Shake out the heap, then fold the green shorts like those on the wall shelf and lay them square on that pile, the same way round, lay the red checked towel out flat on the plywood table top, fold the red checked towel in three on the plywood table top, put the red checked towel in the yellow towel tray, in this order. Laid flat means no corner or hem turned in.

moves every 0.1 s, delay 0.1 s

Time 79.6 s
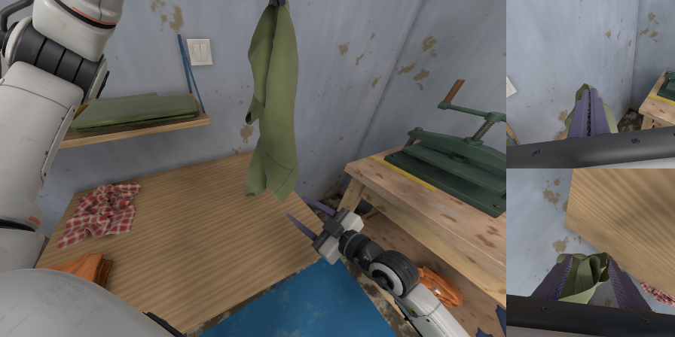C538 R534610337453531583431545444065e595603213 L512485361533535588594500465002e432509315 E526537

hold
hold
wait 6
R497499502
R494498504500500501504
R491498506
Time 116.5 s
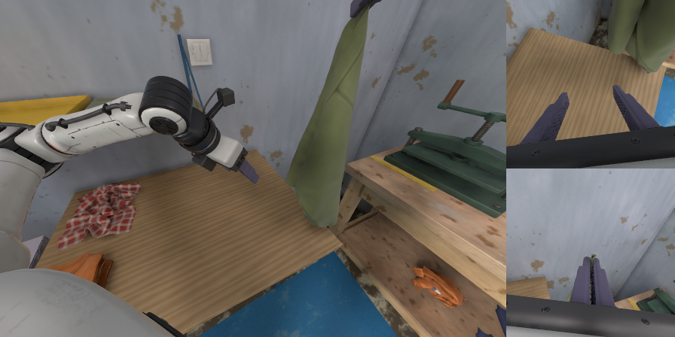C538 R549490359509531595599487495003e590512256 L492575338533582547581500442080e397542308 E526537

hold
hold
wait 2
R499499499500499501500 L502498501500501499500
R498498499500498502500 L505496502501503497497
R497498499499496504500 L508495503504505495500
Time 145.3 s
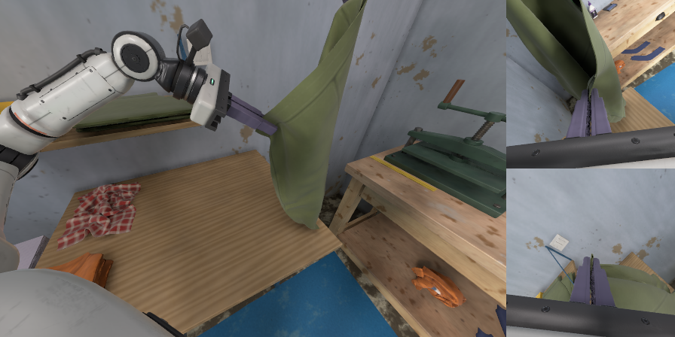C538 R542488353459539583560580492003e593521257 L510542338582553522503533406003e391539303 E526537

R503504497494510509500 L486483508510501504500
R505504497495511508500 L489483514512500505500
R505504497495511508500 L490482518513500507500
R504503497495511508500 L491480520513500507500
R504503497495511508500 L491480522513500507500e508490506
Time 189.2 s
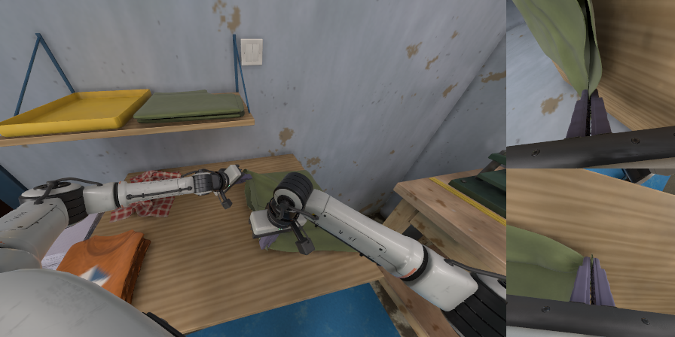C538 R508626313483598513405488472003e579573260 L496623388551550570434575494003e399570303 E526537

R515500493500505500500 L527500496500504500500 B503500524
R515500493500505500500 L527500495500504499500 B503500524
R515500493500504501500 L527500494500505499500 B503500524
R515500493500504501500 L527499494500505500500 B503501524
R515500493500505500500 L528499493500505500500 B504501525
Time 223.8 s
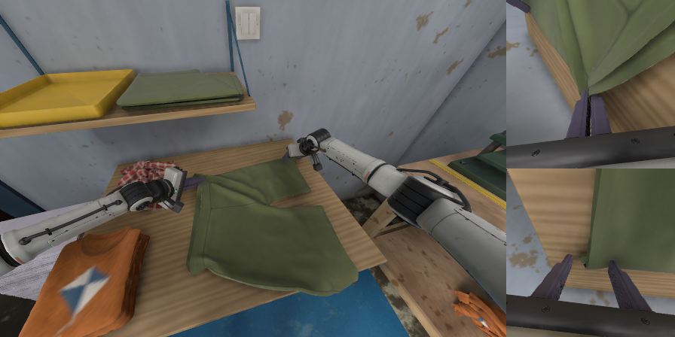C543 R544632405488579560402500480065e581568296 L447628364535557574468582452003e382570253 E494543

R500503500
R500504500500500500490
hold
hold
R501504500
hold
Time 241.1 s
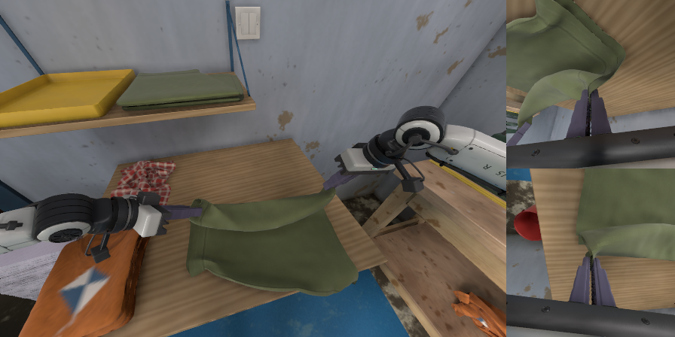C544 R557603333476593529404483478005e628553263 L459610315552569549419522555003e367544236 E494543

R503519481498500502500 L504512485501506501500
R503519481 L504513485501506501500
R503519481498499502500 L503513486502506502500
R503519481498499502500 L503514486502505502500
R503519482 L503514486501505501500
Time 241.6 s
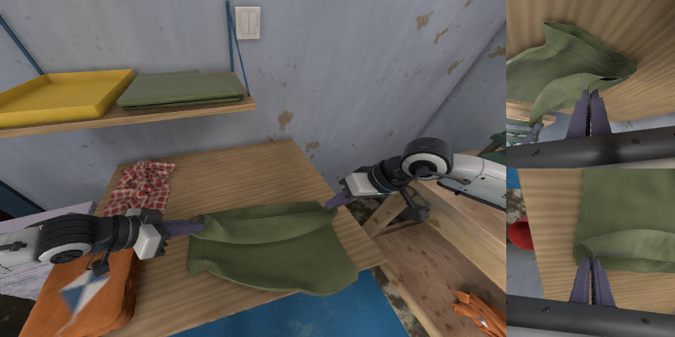C544 R559613322473593526405479477005e632551254 L461617307556570545426517565003e366546234 E494543

R502518482498499501500 L503513487501505501500
R502518483498499502500 L503512488502505501500
R502516484498500502500 L503511488502505501500
R502513486498500501500 L502510489501504501500
R502510490 L502508492500503501500
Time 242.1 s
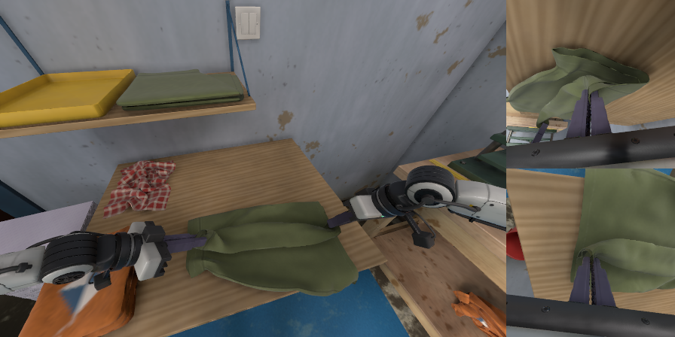C544 R560623313470593523406475477005e635548248 L463624300558569542432514572003e366548233 E494543

R501508493 L502506495500502501500
R501504496 L501503497
R500501498
hold
hold
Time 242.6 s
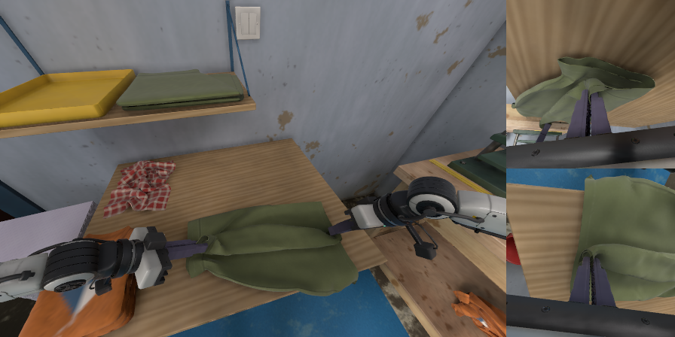C544 R561627309470593522406475477005e635547246 L464626297559570541434513574003e366549233 E494543

hold
R500500500500500501523 L500500500501500500514
hold
hold
hold
hold
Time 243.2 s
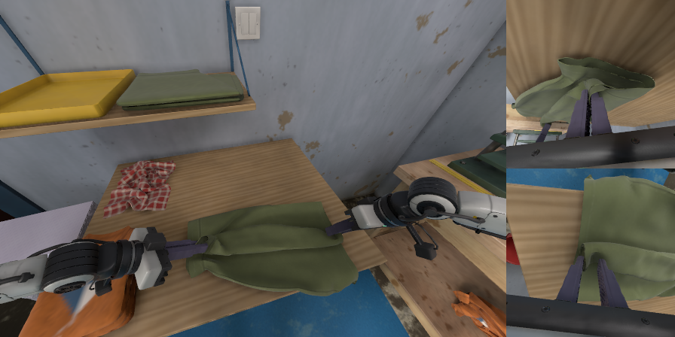C544 R561627309469593522406474477028e636547246 L464626297559569541434512574013e366549232 E494543

hold
hold
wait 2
R501496499 L499498497
R501491499500500500503 L497497493500500500503
R501488498500499499500 L496496491
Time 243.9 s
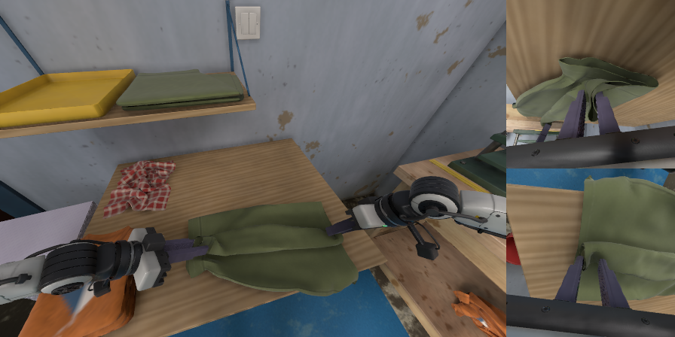C544 R561625309469593522406474477028e636546245 L463626296559569541434512574017e366549232 E494543

R500487498500497498505 L495494491
R499487499500493497500 L495493491
R498487499500490495500 L494493493
R497488500500488493500 L493492494
R496489500499488493503 L493492495
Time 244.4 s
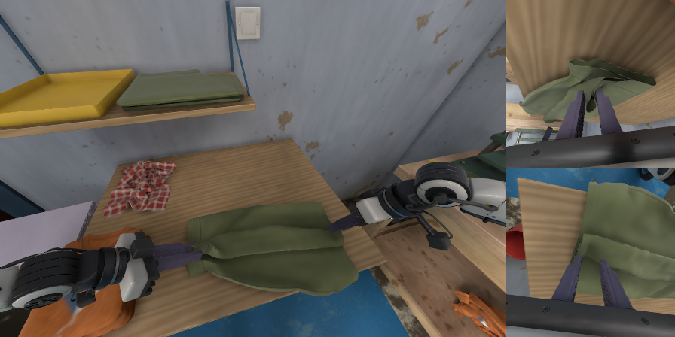C544 R561618308473594519408480466033e635546246 L461622292559569541434512574020e364546225 E494543

R496490501499488493500 L493491496499500500503
R497491501500488493500e494505517 L494491496
R496492500500488494500 L494492496e498491492
R496492500500489494503 L494493496
R494495501499489495500 L494492498499498500500
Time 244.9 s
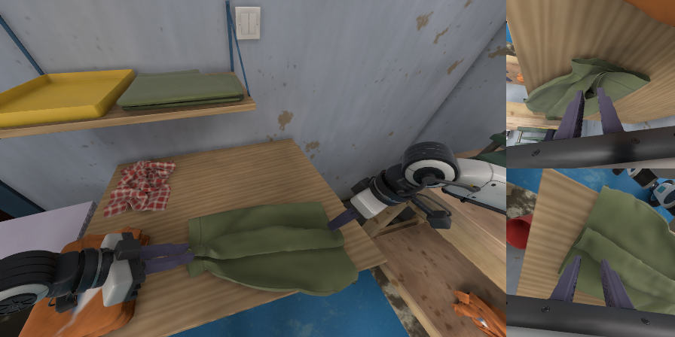C544 R559614309481597514415491448036e632549255 L457618290559570541434513574023e363542218 E494543

R492497502499488497500 L493493498495495500504
R491498503500487497500 L493492500493493500500
R491499503500486497500 L493492500493493500500
R490500502500486497500 L492492500494493499500
R490501502500486497503 L492493500494493499503
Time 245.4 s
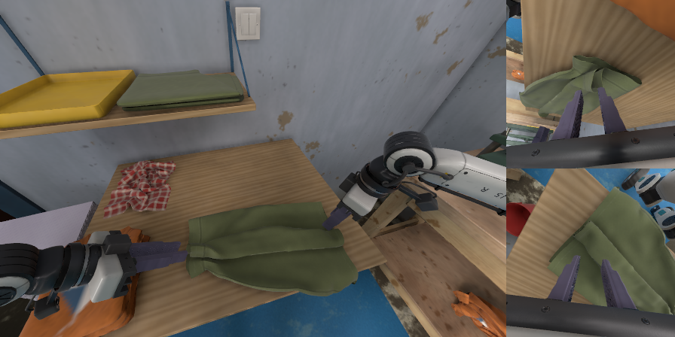C544 R554612310486599508432496427039e628553263 L453614289555573540427520565027e363541214 E494543

R491500503500487497500 L492492500493493500500
R491500503499487497500 L493492500493493500500
R490500503499486497500 L493493501493493500500
R490500503500486498500 L492493500493493500503
R490500503500487498500 L492492500494493500500
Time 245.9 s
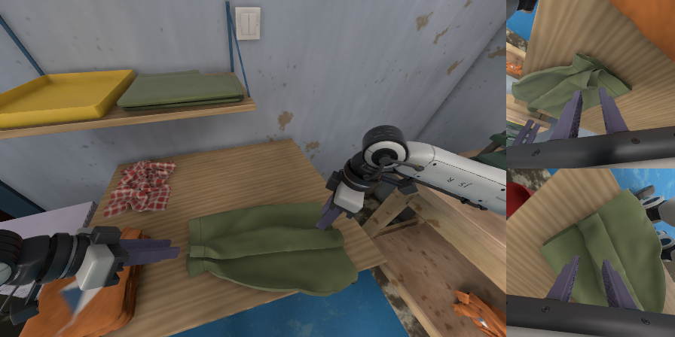C544 R549612311489599504453499412042e621557272 L449609289550578537419528551033e363540212 E494543

R491500503500487497500 L493492500494493500500
R491500503500487497500 L493492500493493500500
R491501503500487497500 L492492500493493499503
R490500503500486497500 L492493500493493499500
R490500503500486497500 L492493500494493500500
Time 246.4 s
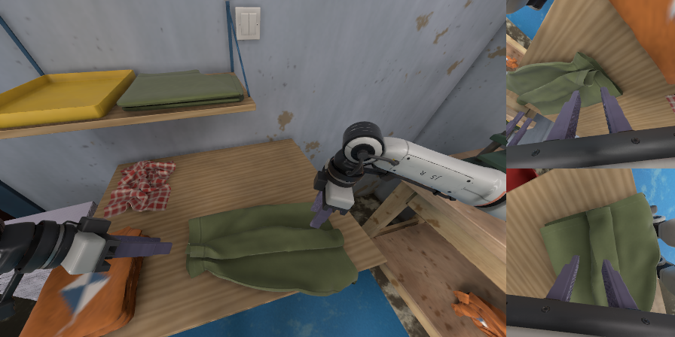C544 R544612313494600502476500403042e615558279 L445605289546582534413534536036e363540211 E494543

R491500503500487497500 L493492500494493500500
R492500503499487497500 L494492499493493500503
R492500503500487498500 L494494499493493500500
R492500502500489498500 L494494500495494500500
R494500501500492498500 L496495500496496500500
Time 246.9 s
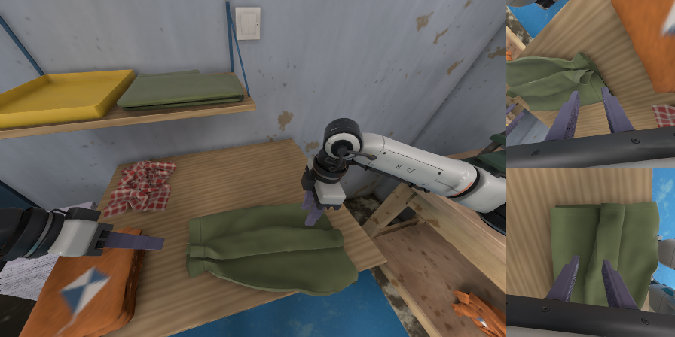C544 R539612314498600501500501400042e608559285 L441601288543585530410538521039e363539212 E494543

R496500501500495499500 L497497500497497500500
R498500501 L498498500
R499500501500499500500
L500500500
hold
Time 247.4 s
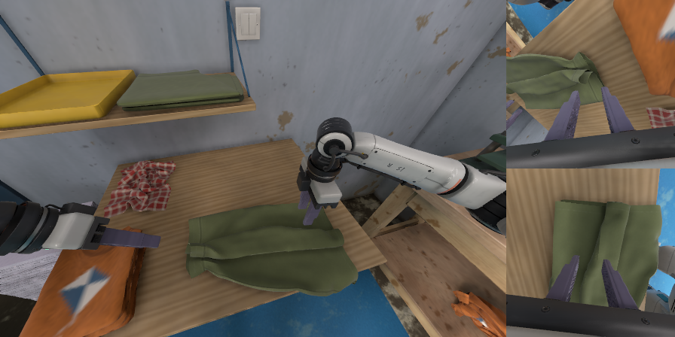C544 R537612315500600500509500400042e606559287 L440600288541587528409539515039e363538212 E494543

hold
L502500501500499500500
R501500499 L504501502499497500500
L506502503497494500500
R502501500 L507502503496491500500
R503502500500501500500 L509503505495488500500
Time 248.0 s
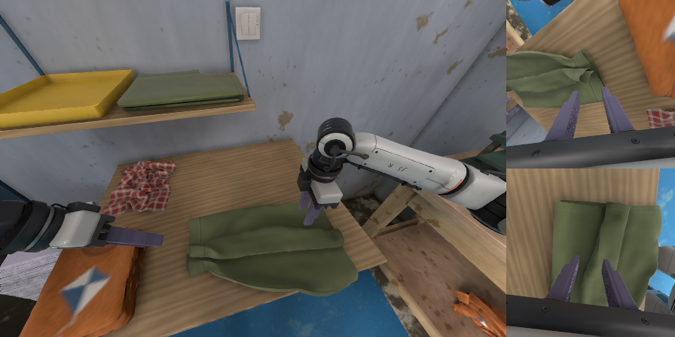C544 R538612315500600500508500400042e606559287 L441600289540587528408539510039e363538215 E494543

R503502499 L511503505493486500500
R503502499 L512503506493485500500
R503502499 L512503507493484501500
R503501498 L512504506493484501500
R503501498500501500500 L513503506494485500500
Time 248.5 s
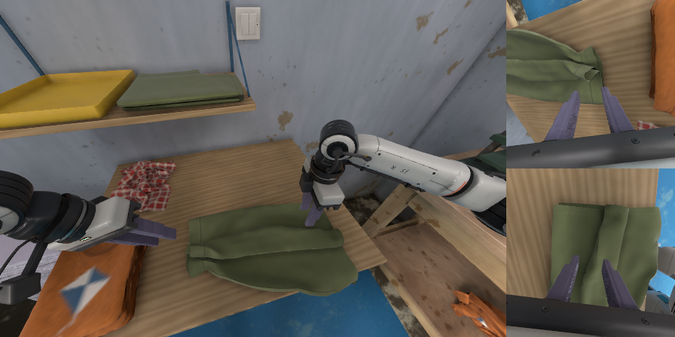C544 R539613314500600500508500400042e607559286 L447602292532591527409538481039e365536230 E494543

R503502499 L513503505494485500500
R503502499 L513503506493485500500
R504502499 L513504506493485500500e514491530
R504502499500501500500 L513504505493485500503e513492527
R503502499 L512503505493484500500
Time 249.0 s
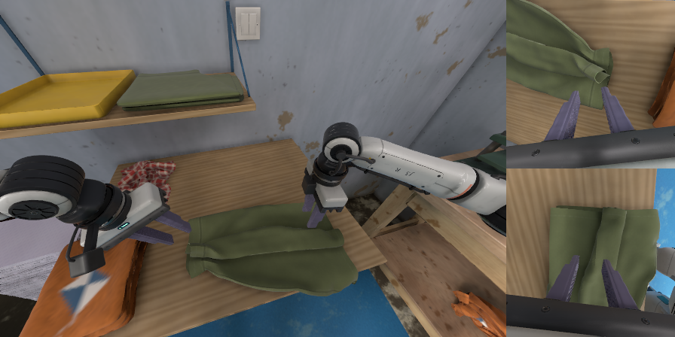C544 R541614314500600500507500400042e609559284 L454604295525594523419533452039e371532246 E494543

R503501499 L512503505493484500500
R503501499 L513503506494485501500
R503502499 L513503505494485501500
R503502499499501501500 L513503505493485500500
R503502499 L513504505493485500500
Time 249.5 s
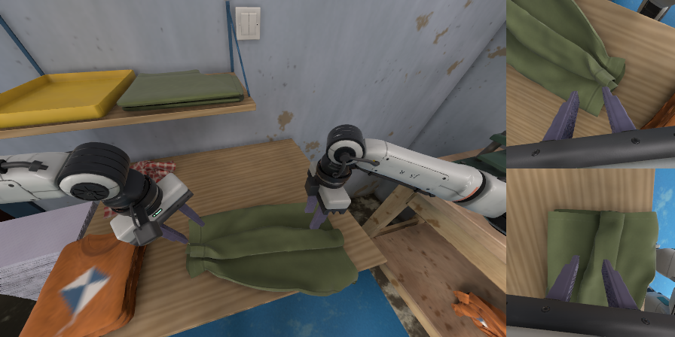C544 R543615313500600501506501400042e610559283 L461605298518597517437524426042e379531260 E494543

R503502499500501500500 L514504505494485500500
R503502499 L514505505494485500500
R504503498 L514507506495485501500
R504505498 L515510506496484502500
R505506499 L516511506496484502500e522499518
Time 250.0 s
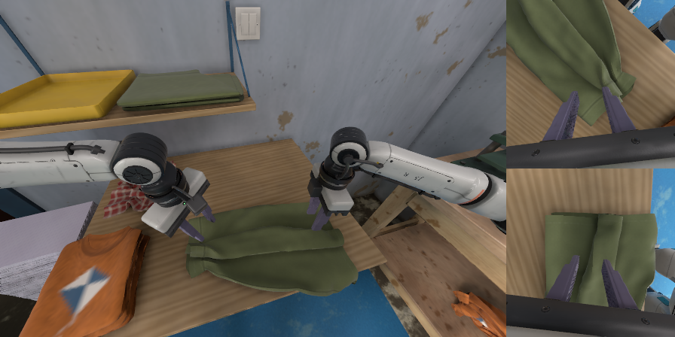C544 R544616313500600500504500400042e612559281 L468608301514598510458515410042e389531271 E494543

R505506500 L516512506497484502500
R504506499 L516512506497484502500
R504506499 L516513505497484502500
R505506499 L516512506497484502500
R505507499 L516512506497484503500
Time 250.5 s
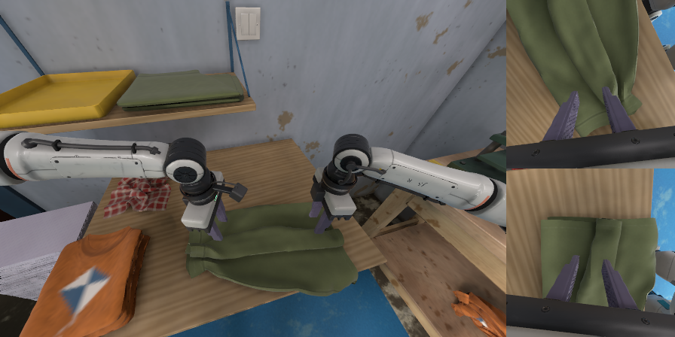C544 R547620312500600500504500400042e614560279 L477615305506600506490507401042e402533281 E494543

R504507499 L515513505497484503500
R504508499 L515514504497484502500
R503510499 L513516504497487501500
R503513499 L510518504498490501500
R502515499 L507519502499494501500
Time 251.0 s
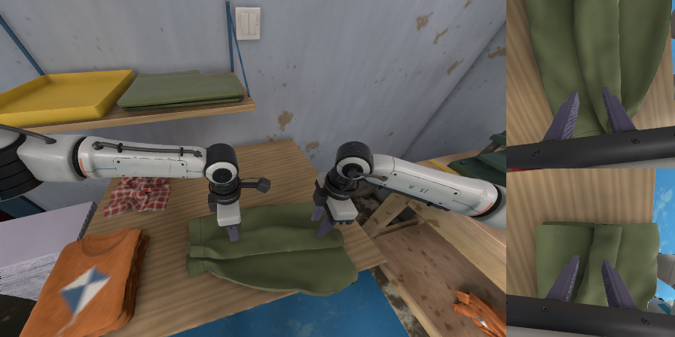C544 R549624311500600500504500400042e616561277 L485623307501600501519500402042e414538287 E494543

R501515500 L504519501e507508502
R500514500 L501517501e504506501
R500511500 L501513501
R500507500 L500508500
L500503500500499500497
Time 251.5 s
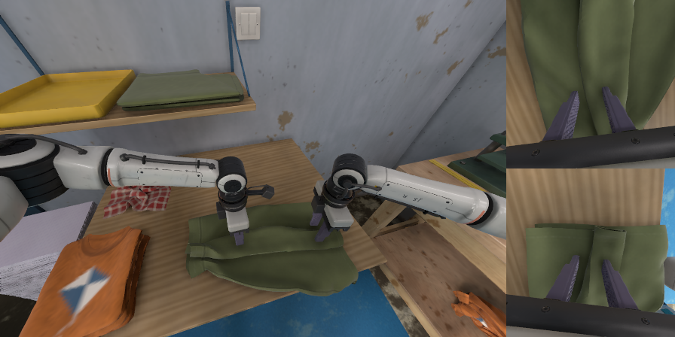C544 R550631311500600500504500400042e616563275 L487632308500600500525500403042e419542288 E494543

R500501500
hold
hold
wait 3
L500500500501500500503
hold
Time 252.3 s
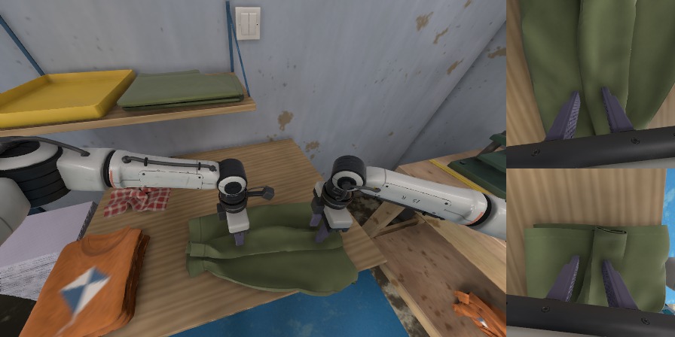C544 R550632311500600500504500400042e616564275 L487633308500600499525500403039e419543288 E494543

hold
hold
L500501500500500500497
hold
hold
L500500500500500500509
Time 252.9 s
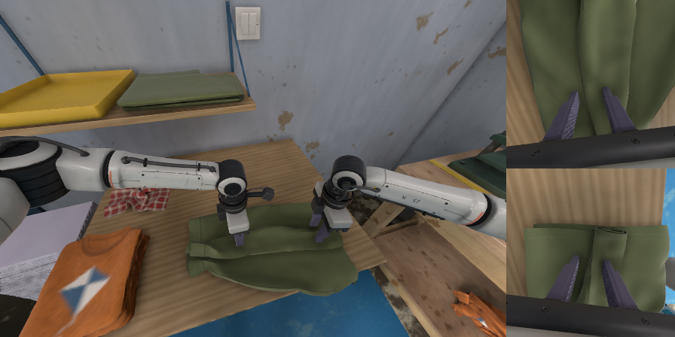C544 R550632311500600500504500400042e616564275 L487633308500600500525500403042e419543288 E494543

hold
hold
R500500500500500500492 L500500501500500500494
hold
hold
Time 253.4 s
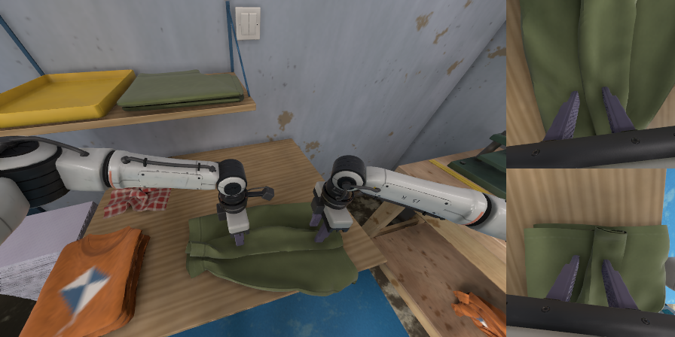C544 R550632311500600500504500400042e616564275 L487633308500600500525500403041e419543288 E494543

R500501500
hold
hold
R500500500500500500492 L500501500500500500492
hold
R500500501500500500497
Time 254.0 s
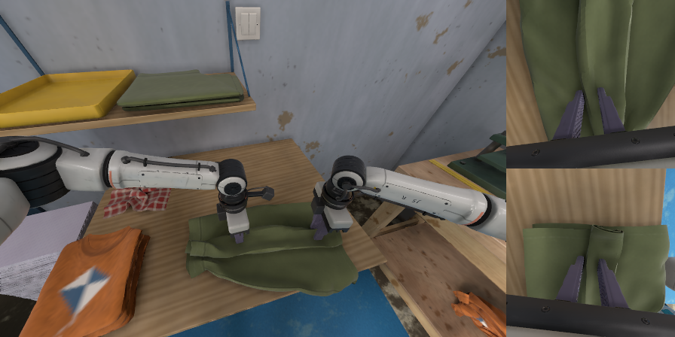C544 R550632311500600500504500400026e616564275 L487633308500600500525500403025e419543288 E494543

L500500500
hold
R500501500
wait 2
R500500500501500500503
hold
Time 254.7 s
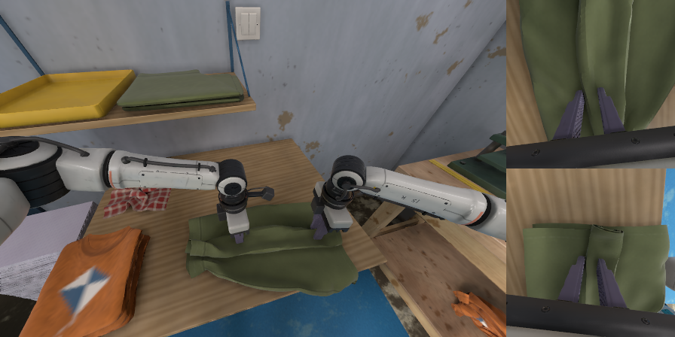C544 R550632311500600500504500400023e616564275 L487633308500600500525500403025e419543288 E494543

R500501500500500500500
hold
hold
R500500500
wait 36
R500501500500500500491 L500500500500500500491
hold
hold
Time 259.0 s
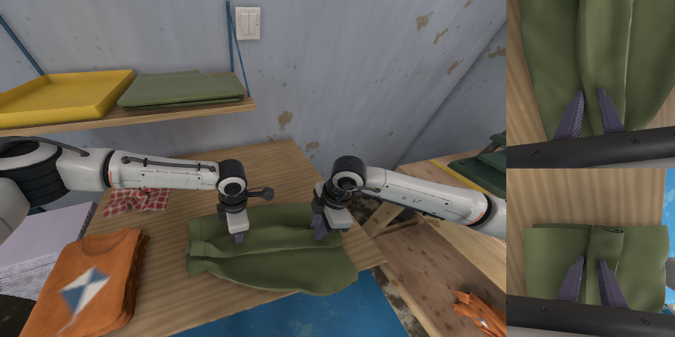C544 R550632311500600500504500400026e616564275 L487633308500600500525500403025e419543288 E494543

R500500500
hold
hold
R500501500500500500492 L499501500500500500493
hold
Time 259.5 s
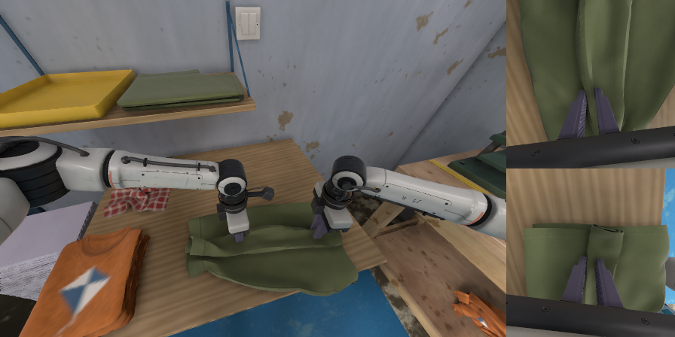C544 R550632311500600500504500400017e616564275 L487633308500600500525500403016e419543288 E494543

R500501500 L500500500500500500497
hold
L500500500500500500506
hold
hold
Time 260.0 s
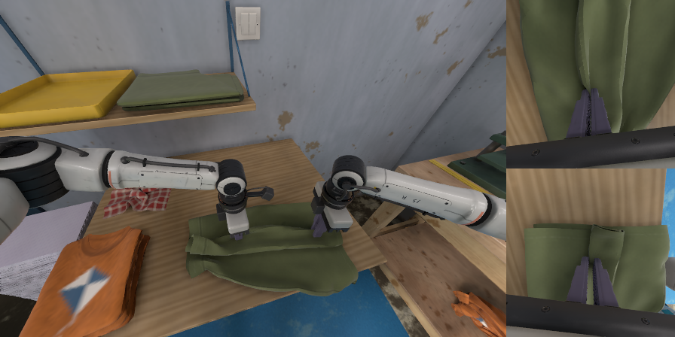C544 R550632311500600500504500400009e616564275 L487633308500600500525500403003e418543288 E494543

hold
L500500500500500500497
hold
hold
L500501500500500500509
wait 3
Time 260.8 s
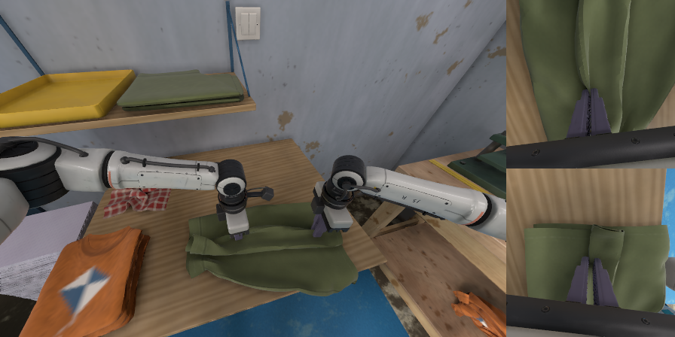C544 R550632311500600500504500400009e616564275 L487633308500600500525500403003e418543288 E494543

hold
R500501500500500500495 L500500500500500500495
R500501500500500500495
R500501500500500500495
hold
